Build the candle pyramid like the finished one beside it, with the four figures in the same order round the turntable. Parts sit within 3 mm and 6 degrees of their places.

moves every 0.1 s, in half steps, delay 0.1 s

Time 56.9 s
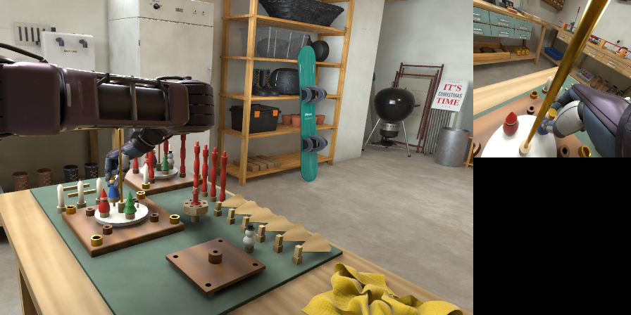C515 R430575463485594469411501546003t514528604i513550606m506537555r492535549l482534544e483517409

R496504500
R496508500
R498510498
R498510498
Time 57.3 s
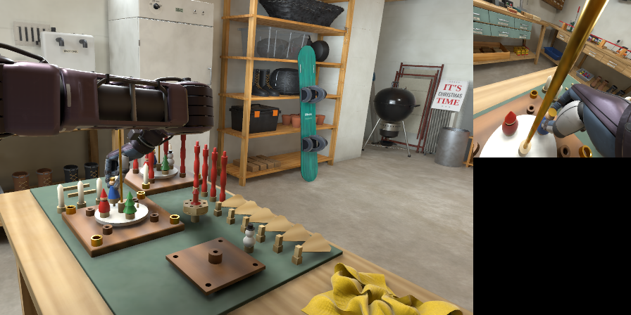C515 R430576463485594469411501546003t514528604i513550606m506537555r492535549l482534544e482518409

R498510498
R498510500
R498508500
hold
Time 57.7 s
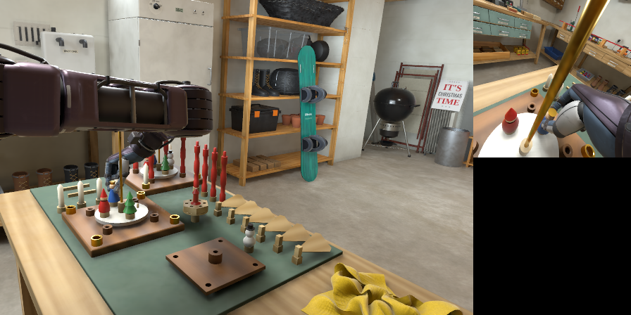C515 R430578463485594469411501546003t514528604i513550606m506537555r492535549l482534544e482519410

R498500498t500507498i501491497
hold
hold
Rt500506498i501494498
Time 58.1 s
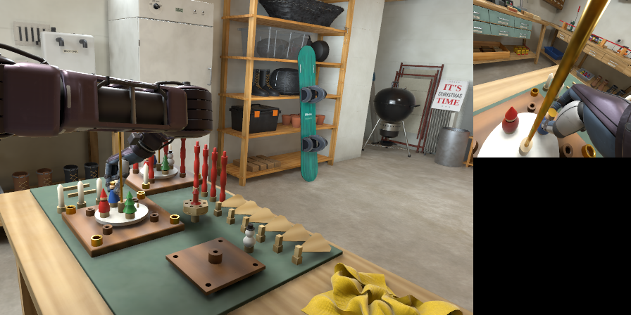C515 R430578463485594469411501546003t514528604i513549606m506537555r492535549l482534544e482519410

Rt500502500i500498500
Rt500499500i500501500
Rt500497500i499503500
Rt500495500i499505500
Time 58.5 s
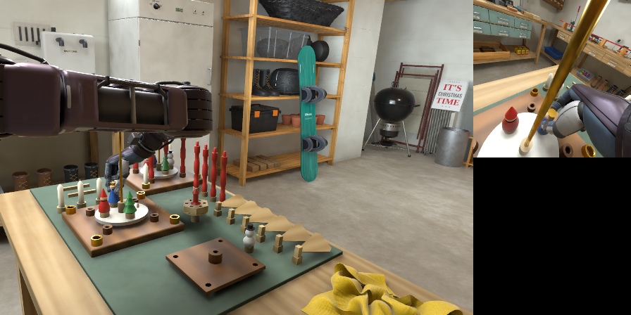C515 R430578463485594469411501546007t513525605i513551606m506537555r492535549l482534544e482519410

Rt500493500i500508500m500499502r500500502l500500502
Rt500496500i500506500m500498503l500500503
Rt499499500m500498503r500498503l500499502
Rm500500502r500498503l500500501
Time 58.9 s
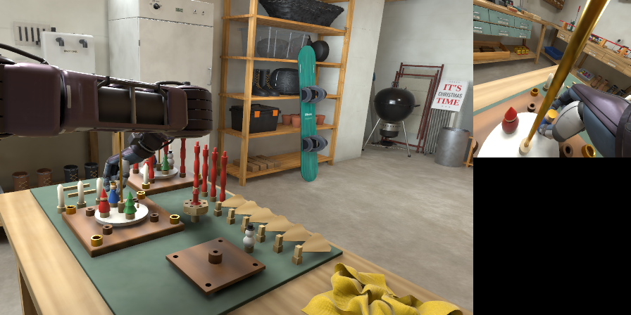C515 R430578463485594469411501546014t513520605i513558606m506535558r492535551l482534546e482519410

Rm499502504r500499504l500500501
Ri500499500
Rm500500502l501499503
Rm500500501
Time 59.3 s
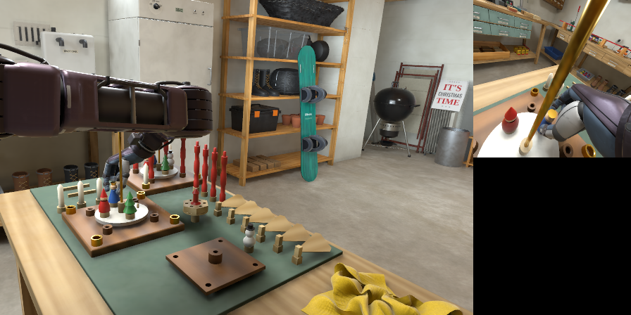C515 R430578463485594469411501546014t512521605i513558606m505536562r492534555l482533549e482519410

hold
hold
R498476498t500496500i500504500
R504454498
R530444497500508500500e524466479
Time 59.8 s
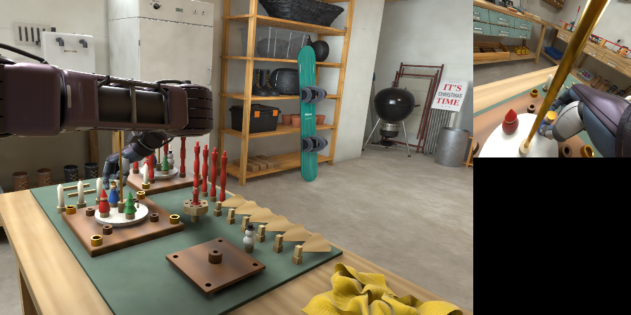C515 R430574463485594470411501546018t512518605i513560606m505536562r492534555l482533550e483517409

R562454493500516500500e536466464
R589470490500522502500
R603486488500526502500
R609496488500530500500
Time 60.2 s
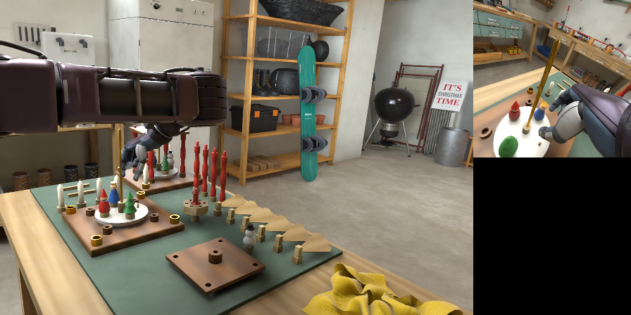C515 R449567461479594473420500561020t512517605i513562606m505536562r492534555l482533550e491513400

R609498488500530498500
R609498482500530500500e534496442
R606498476500532500500e532494440
R605498468500534500500e531494434
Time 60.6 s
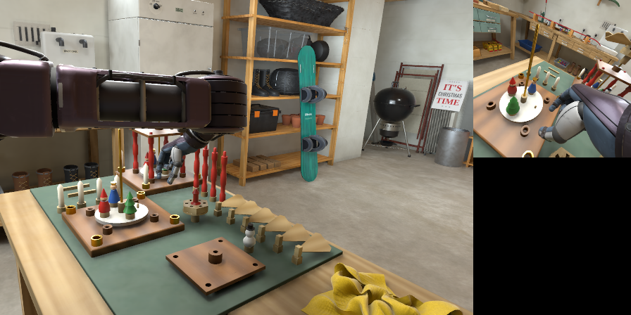C515 R471567458474594478436500577020t512517605i513562606m505536562r492534555l482533550e498513388

R604498462500534500500e527494437
R600498455500532500500e524498431
R597498449500532498500
R592500441500532498500
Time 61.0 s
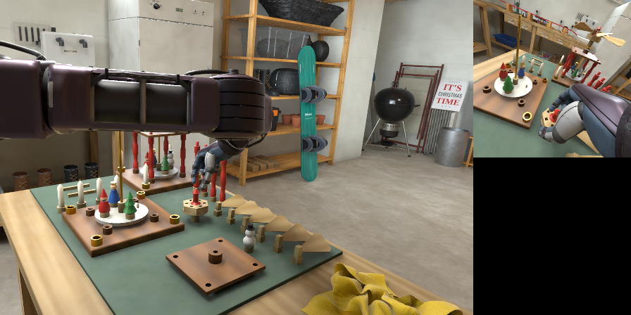C515 R492567448470594485455500589020t512517605i513562606m505536562r492534555l482533550e503512374

R592500437500532500500
R587508436500530500500
R584516438500528500500
R571528448500524500500
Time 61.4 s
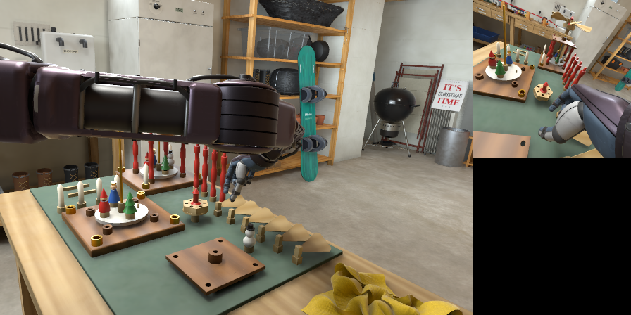C515 R509570436467594492475500597020t512517605i513562606m505536562r492534555l482533550e505513360

R556540460500520500500
R534544476500514498500e501508494
R515540488500508498500
R504522496
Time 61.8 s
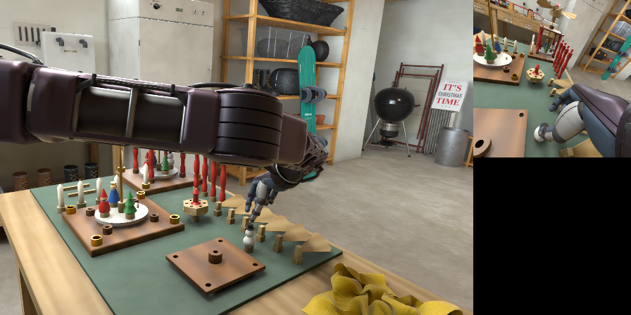C515 R516577431466594495483500599020t512517605i513562606m505536562r492534555l482533550e505515357

hold
R498500500
hold
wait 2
R496518500
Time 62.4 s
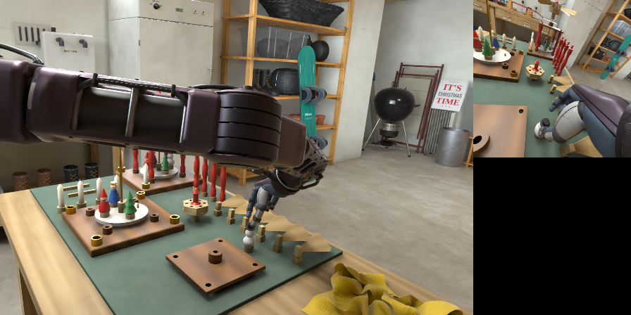C515 R516579431466594495483500599020t512517605i513562606m505536562r492534555l482533550e505516357

R496538500
R496546500
R498536502500502500500
R498520500
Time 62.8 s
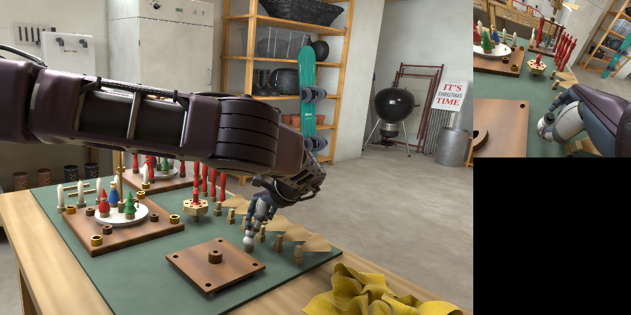C515 R516587431466594495484500599020t512517605i513562606m505536562r492534555l482533550e505519360

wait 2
R498498500
hold
Rt500507500i500493500
hold
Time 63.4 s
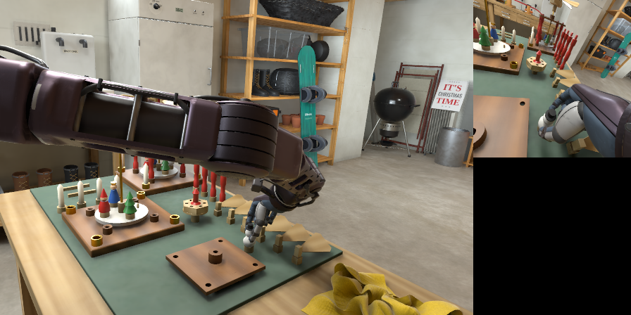C515 R516587431466594495484500599018t512518605i513560606m505536562r492534555l482533550e504520360

R498498500t500507500i500493500
Rt500505500i500493500
Rt500505500i500493500
Rt500504499i500494498
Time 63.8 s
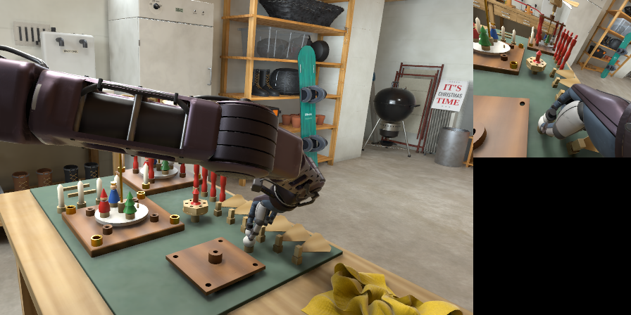C515 R516587431466594495484500599009t512524605i513554607m505536562r492534555l482533550e504520360

Rt501509497i502491496m500500498r500500498l500500498
R498500500m500500497
Rt501511497i501491498r500500497
Rm500500497l501500498
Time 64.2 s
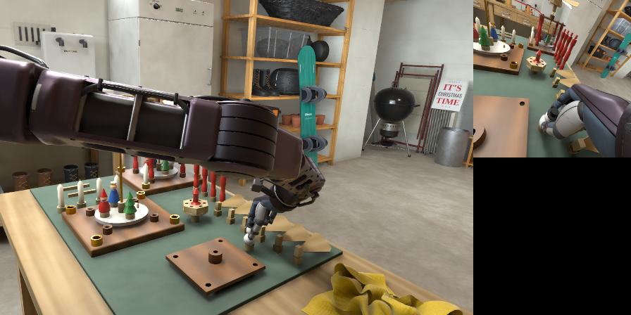C515 R516587432466594495484500599005t513526604i514551605m505537560r492534553l482533548e504520360

Rr500500498
Rt500508498m500500497r500500498l500500498
hold
Rt501508498m500500497r500500498l500501498
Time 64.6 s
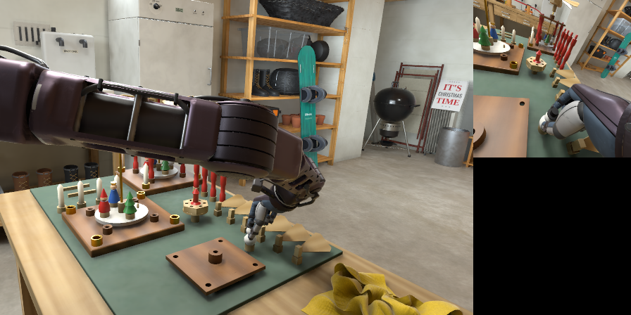C515 R516587432466594495484500599005t512526604i513550606m505537556r492534551l482533546e504520360

hold
R498494500
R494476501m500501499r500501499l500501499
R485456506498498500500
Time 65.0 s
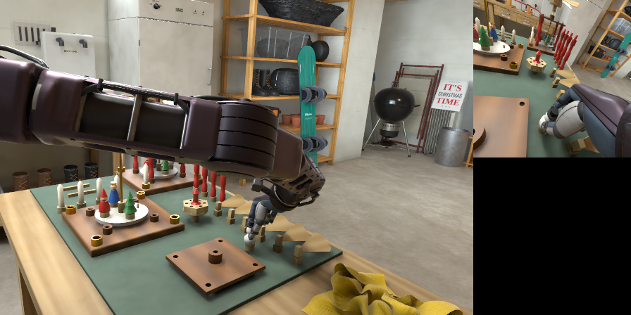C515 R516586432466594495484500599005t512526604i513550606m505537554r492534549l482534544e505519360

R459446515
R435444527498498502500
R413454536r499501499
R404466541500498502500e501482508
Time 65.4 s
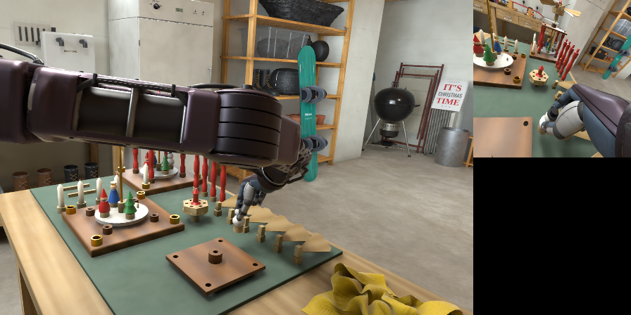C515 R502575438466594493483501598006t512526604i513550606m505538554r492535548l482534544e505515358

R398478544500498504500e500480522
R394486544498496504500e498484532
R394490544
R396492544498496502500
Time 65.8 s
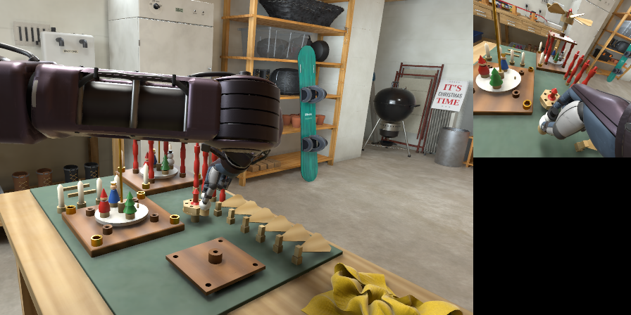C515 R481572447464593492481501598006t512526604i513550606m505538554r491535548l482534544e505511364

R396494544
R396496544498498502500
R396496544498498504500
R398498542
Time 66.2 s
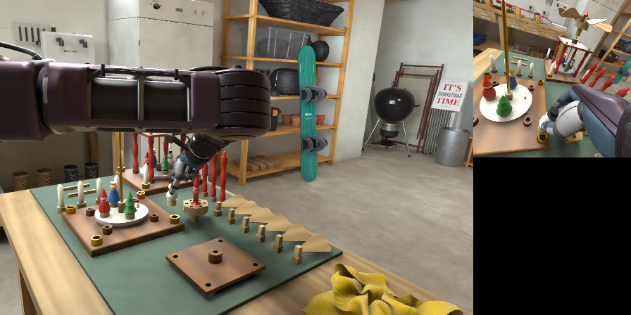C515 R461571456462592490479502598006t512526604i513550606m505538554r491535548l482534544e502510376

R408502537500498502500e474480569
R421506531
R442512525
R459516515
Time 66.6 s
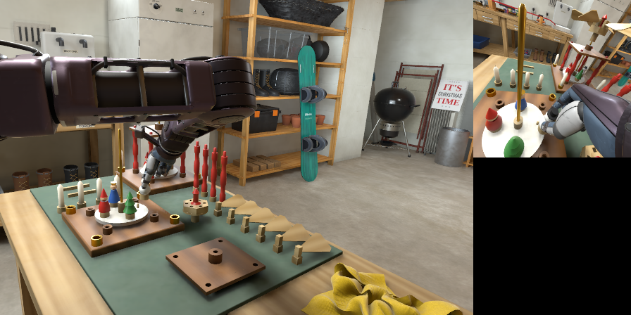C515 R447573462462592489478502597006t512526604i513550606m505538554r491535548l482534544e497507389

R479512506
hold
hold
hold
R498500500
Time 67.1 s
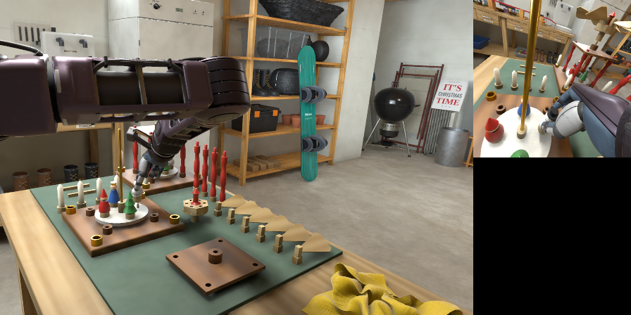C515 R445575463462592490478502598006t512526604i513550606m505538554r491535548l482534544e496507391

R498502500504500498500
R496502498506500495500
R496502498507500493500
R498504498505500493500
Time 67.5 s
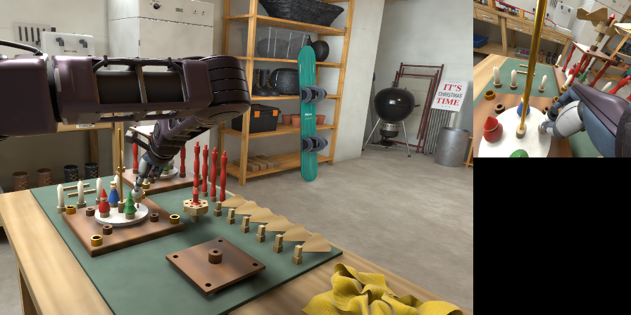C515 R445575463465593493478499598006t512526604i513550606m505538554r491535548l482534544e496506391

R498508498504500498500
R498508498
R498510498502500498500
R498510498
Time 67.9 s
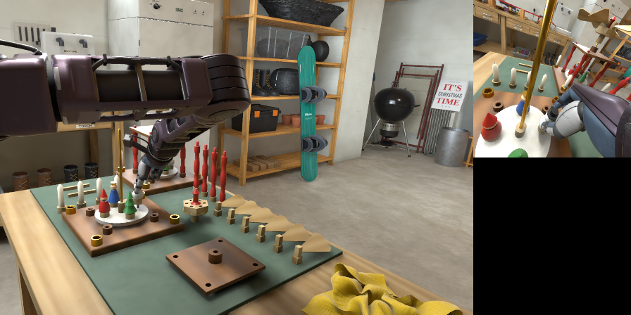C515 R445577463466594494478498598006t512526604i513550606m505538554r491535548l482534544e496506392

R496510498
R498510498
R498510498
R498506498502500500500
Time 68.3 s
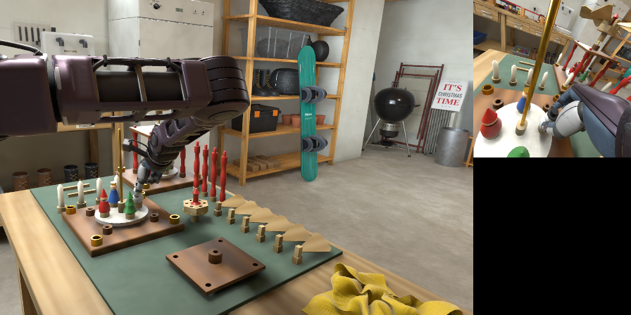C515 R445579463466594494478498598006t512526604i513550606m505538554r491535548l482534544e496507392

hold
hold
R498500500
hold
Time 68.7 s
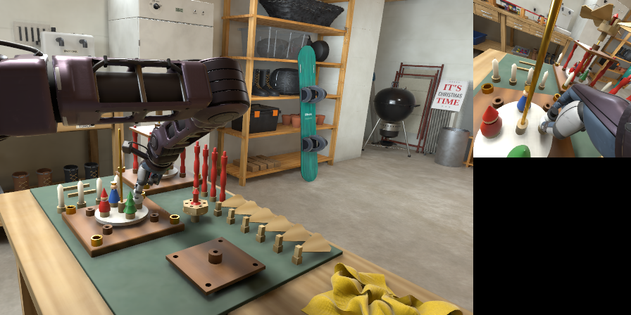C515 R445580463466594495478497597006t513526604i513550606m505538554r491535548l482534544e496508392

hold
R500500496500508498500
R501500494500516498500
R501500494500514500500
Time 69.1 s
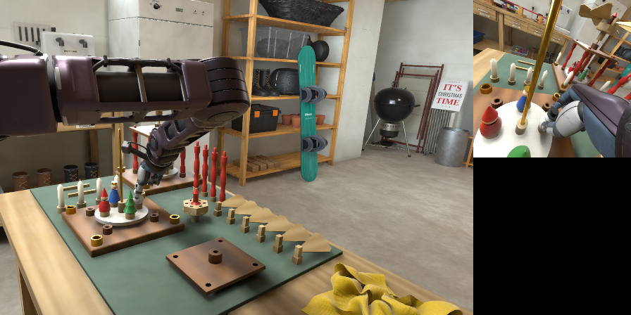C515 R445580462467594497483497598006t513526604i513550606m505538554r491535548l482534544e496508391

hold
R498500498500502500500
hold
hold
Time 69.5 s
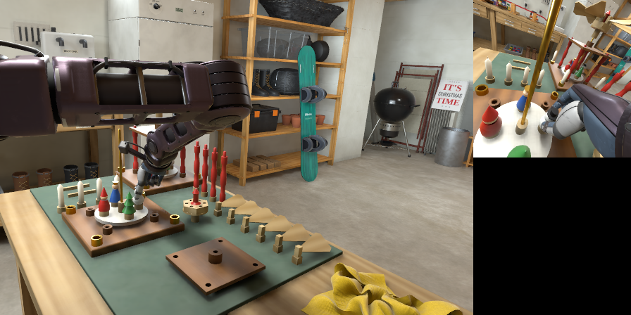C515 R446580462466594498486497599006t513526604i513550606m505538554r491535548l482534544e497509390

hold
Rt500504499i501496499
Rt500499500i500499500
Rt500498500i500502500
Rt500496500i499504500
Rt500493500i499510499m500500502r500500501l500500501
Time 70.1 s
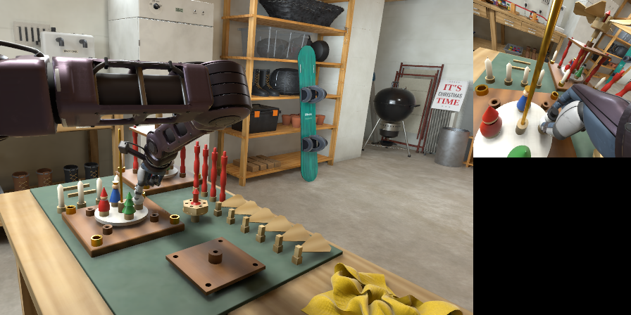C515 R446580462466594498486497599008t512524605i513552606m505538554r491535548l482534544e497509390

Rt500494500m500499503
R498498500t500498500i500505500r500499505l500499504
Rm500498504
Ri500499500m500500505l500500503
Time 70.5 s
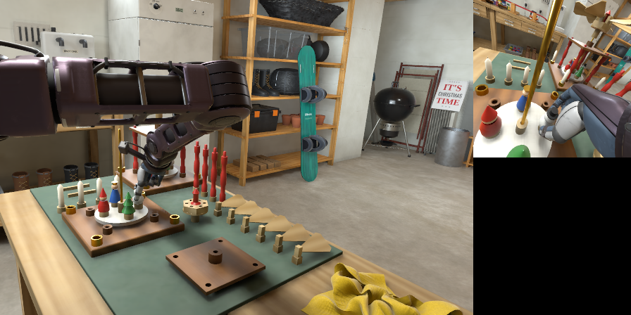C515 R446580462466594498486497599017t512519604i512561605m505537557r491534551l482534546e497508390

Ri500499500m500500505r500500502l500500501
Rm500500502r500500502l500500501
Rm500500501l500500501
hold
Rm500501501r500500501
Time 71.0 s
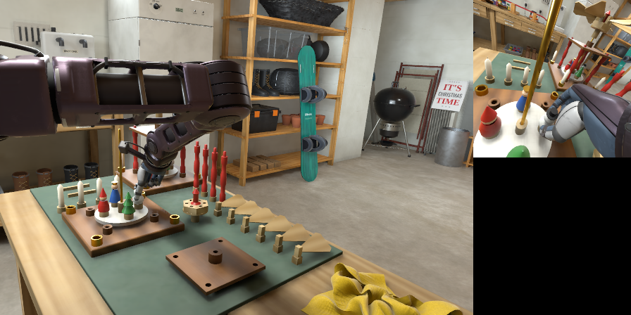C515 R446580462466594498486497599016t512519605i512560606m506537562r491534555l481534549e497508390

hold
R498494498t500501500i500499500
R498474498
R496448500
R491422511501506492500
R483410526500512482500
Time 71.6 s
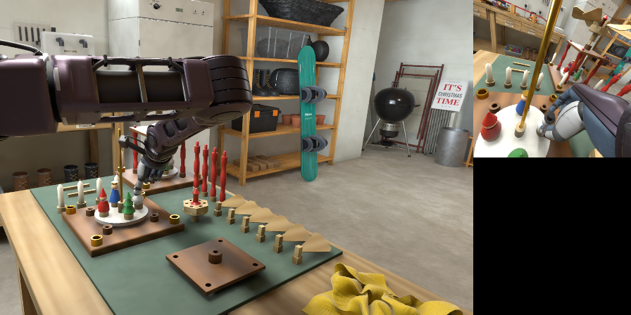C515 R445573462467594498486497599015t513520604i512559606m506537562r491534555l481534549e497503389

R466430556501516474500e460450557
R449462584501518470500e434464592
R430490590500520468500e408476611
R412506578498522466500
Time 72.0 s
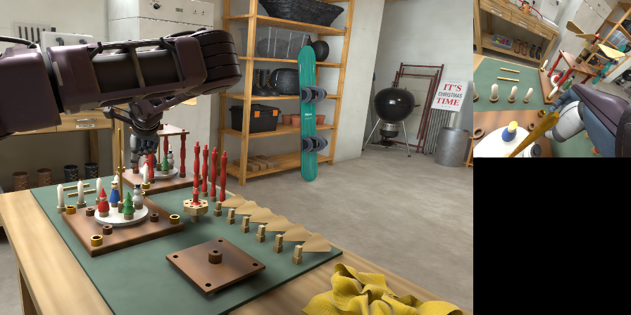C515 R437561477487599501499499600015t513520604i512559606m506537562r491534555l481534549e485496405

R395514552498522466500
R386520527498520468500
R399536511497518472500e379508570
R426552504498514478500
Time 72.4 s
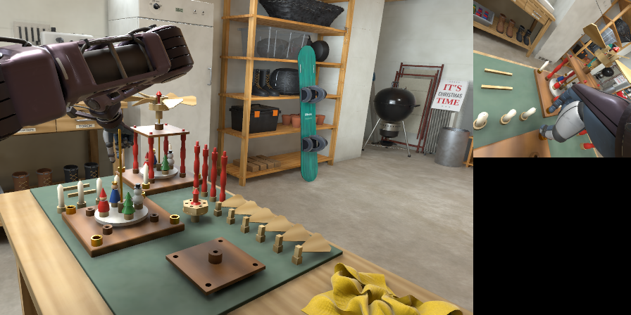C515 R417566485509600499513500599015t513520604i512559606m506537562r491534555l481534549e460496424

R458556501498510484500
R480548498499506490500
R494528499499502494500
R498510498
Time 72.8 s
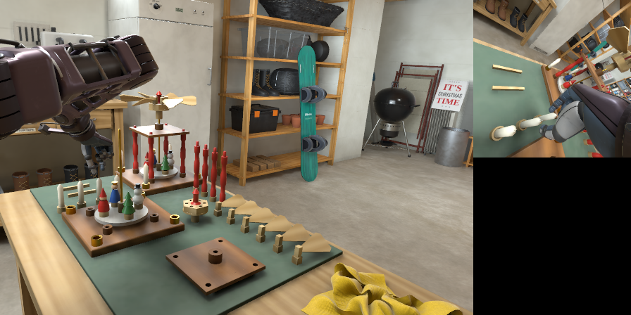C515 R412575485517598497518500598015t513520604i512559606m506537562r491534555l481534549e451501428

hold
hold
hold
R500516498
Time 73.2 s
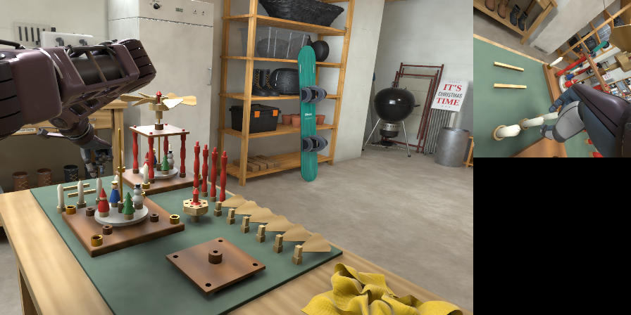C515 R412575485517598497518500598015t513520604i512559606m506537562r491534555l481534549e450501429

R500532498
R500538498
R500530498
R500516498500502500500
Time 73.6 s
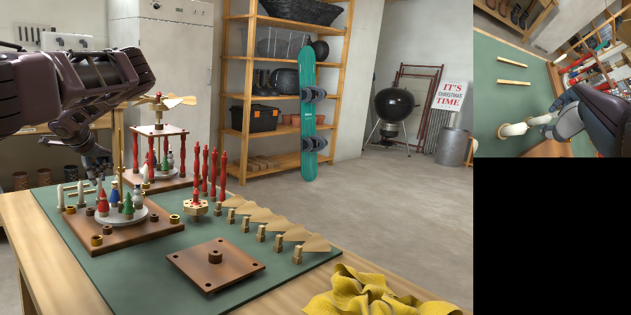C515 R412582485517598497518500598015t513520604i512559606m506537562r491534555l481534549e450506429

R498506498
hold
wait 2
R500498500t500505500i500494500l501499501
hold
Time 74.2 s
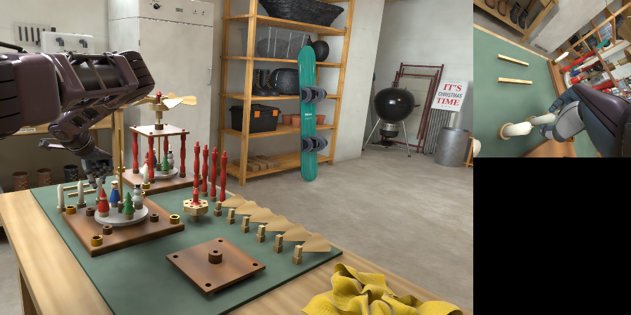C515 R412583485517598496519500598014t513521605i512558606m506537562r491534555l482534549e450507429

R500500500t500505500i500494500
R500500500t500504500i501494500
Rt500504500i501494500
Rt500504500i501494500
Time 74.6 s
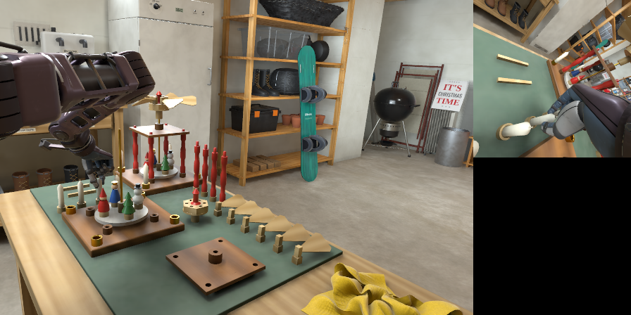C515 R412583485517598496519500598005t513526605i513551606m506537562r491534556l482533550e450507429

Rt500503499i500496499
Rt501507498i501492497m500500498r500500498l500500499
Rm500500497l500500498
Rt501510497i502491497r500500497
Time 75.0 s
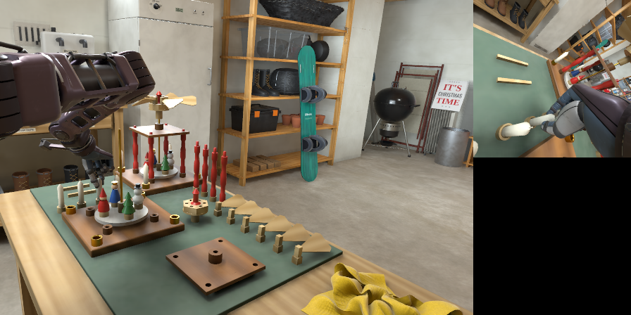C515 R412583485517598496519500598004t513527605i513549606m506537561r491534555l482533549e450507429

R498494498i501492498m500500497l501500498
R498474498t500509498r500500498l501500498
R500450498500498500500
R499430494500486500500m500500497r500500498l500500498
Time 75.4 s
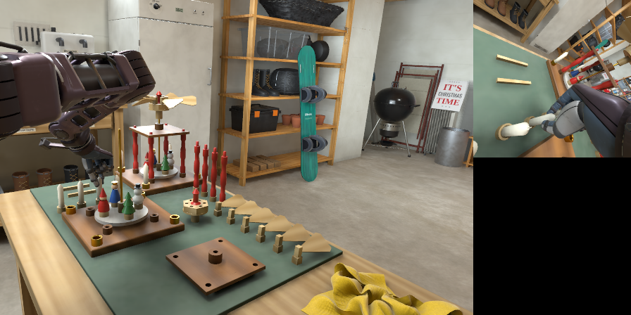C515 R412580486517598497519500598003t513528605i513550606m506537558r492534552l483533547e451504429

R501424490500472500500
R502424484500462500500
R507430475500458500500i502491497m500500498r500501498l500501499
R508440467500458500500
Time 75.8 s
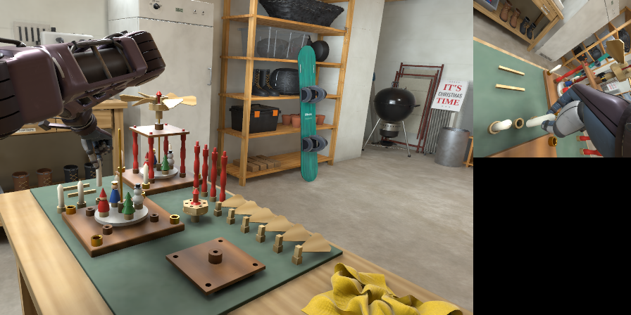C515 R413565483518598500499500600003t513528605i513550606m506537556r492534550l482533545e460494424

R511450458500458500500e556458460
R513458454500458500500e554464458
R515464450500460500500e553470456
R516472448498460500500e553478454
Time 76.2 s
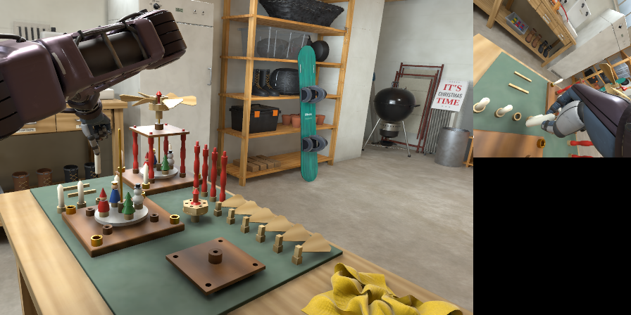C515 R416555475517598506469499595003t512527605i514549606m506537554r492535549l482534545e470487415

R516478446498458500500e553482452
R516484446500458500500e549486452
R516488446500460500500
R516492446498460500500t502508497r500501499
